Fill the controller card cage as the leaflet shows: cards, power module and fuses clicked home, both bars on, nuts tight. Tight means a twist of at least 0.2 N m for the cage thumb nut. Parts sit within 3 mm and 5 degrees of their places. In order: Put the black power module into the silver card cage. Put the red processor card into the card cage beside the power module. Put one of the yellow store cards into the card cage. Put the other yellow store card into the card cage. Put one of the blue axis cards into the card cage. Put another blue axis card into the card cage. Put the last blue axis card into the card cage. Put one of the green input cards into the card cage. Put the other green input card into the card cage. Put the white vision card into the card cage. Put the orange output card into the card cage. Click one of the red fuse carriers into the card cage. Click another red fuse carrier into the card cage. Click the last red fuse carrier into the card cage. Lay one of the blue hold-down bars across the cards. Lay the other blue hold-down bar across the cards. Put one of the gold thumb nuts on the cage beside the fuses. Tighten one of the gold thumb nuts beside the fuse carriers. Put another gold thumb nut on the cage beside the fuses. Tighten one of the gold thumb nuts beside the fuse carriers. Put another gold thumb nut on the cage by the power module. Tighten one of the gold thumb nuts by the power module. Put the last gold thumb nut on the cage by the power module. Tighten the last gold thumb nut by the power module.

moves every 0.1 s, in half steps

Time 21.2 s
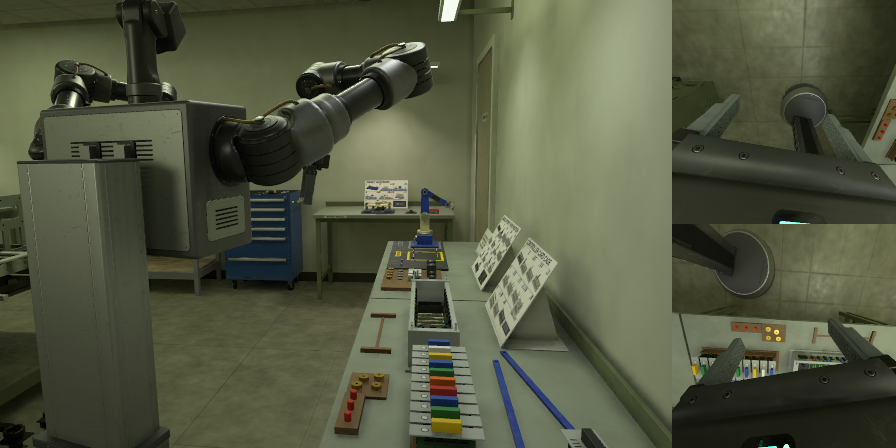C509 R486536578483599502496497600110e544463536 L374535650500600500592500461110e326454613

R659618470478610501500e584590424
R661630440472614497500e578594414
R662640410468620496500e571596398
R658648378464624492500
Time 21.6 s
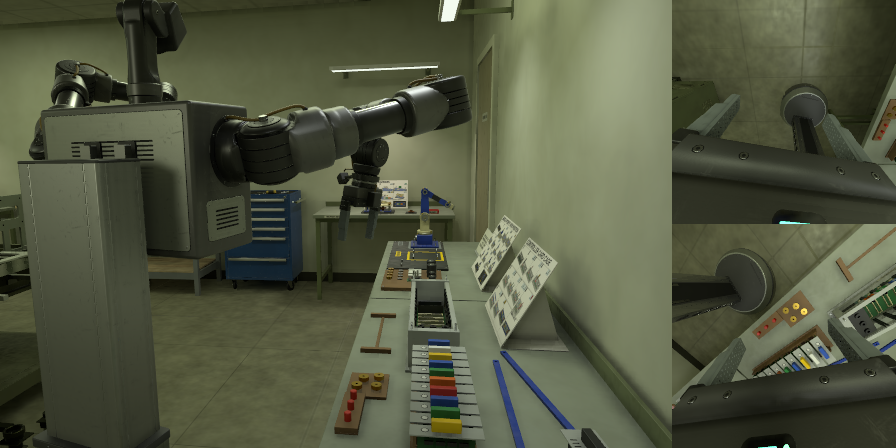C509 R518561568483599497567514573110e560482519 L375535650500600500592500461110e326454613

R651650350459632490500
R634638339457640488500
R613614354463644490500
R596590383470644491500
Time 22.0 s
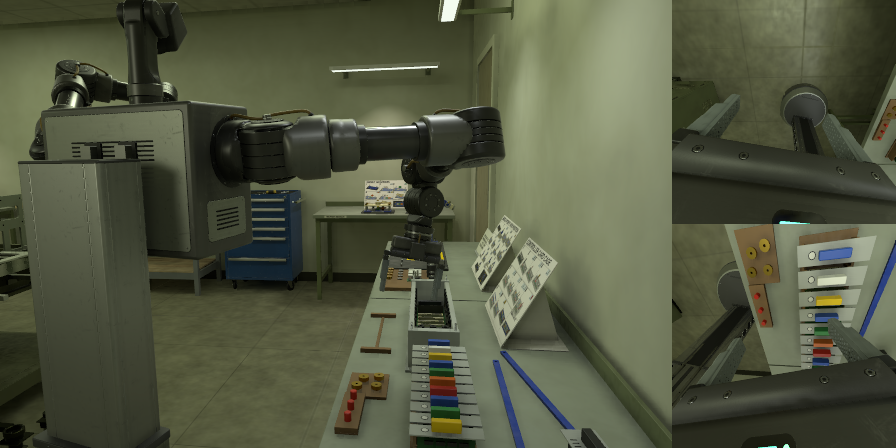C509 R545589539480597486597517483110e568499493 L375535649500600500592500461110e326454613

R590570410478642491500
R590558420480638491500e498522408
R594550419482636491500e492510412
R596544409482632491500e488510414
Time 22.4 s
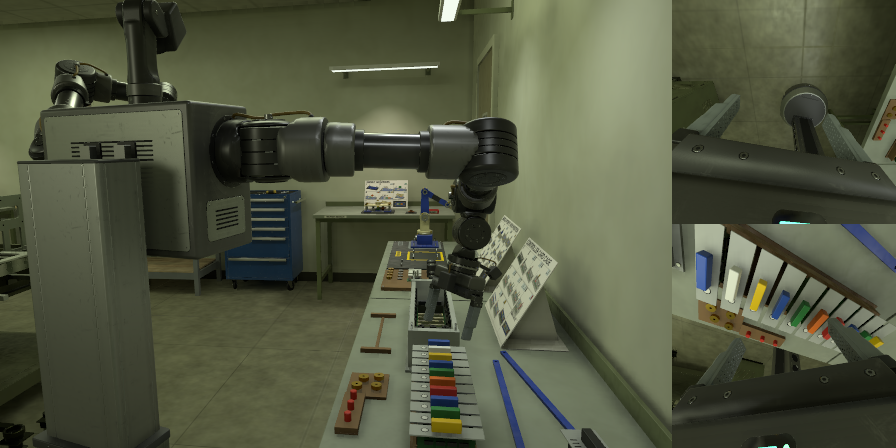C509 R563602521474596493540504409110e568504474 L375535650500600500592500461110e326454613

R597538397481628489500
R595532387481622489500
R592524379483616489500
R584518376485608489500
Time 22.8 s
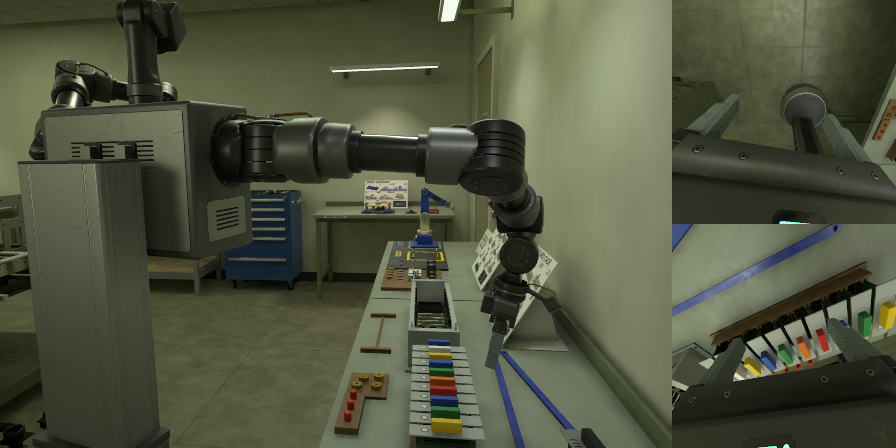C509 R582608499479598502457492410110e565506458 L375535649500600500592500461110e326454613

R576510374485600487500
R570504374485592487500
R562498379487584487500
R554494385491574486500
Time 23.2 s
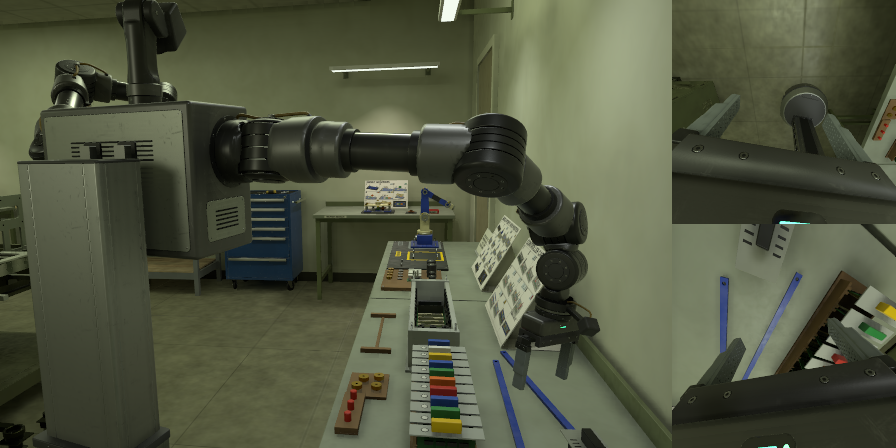C509 R597610474489599503411491455110e560505447 L375535649500600500592500461110e326454613

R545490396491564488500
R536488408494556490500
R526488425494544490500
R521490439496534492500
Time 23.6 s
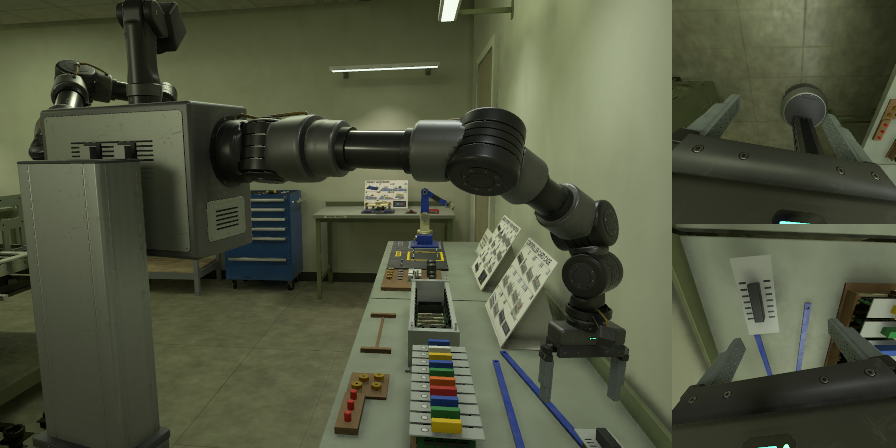C509 R604608455497600501400497494110e557503439 L375535649500600500592500461110e326454613

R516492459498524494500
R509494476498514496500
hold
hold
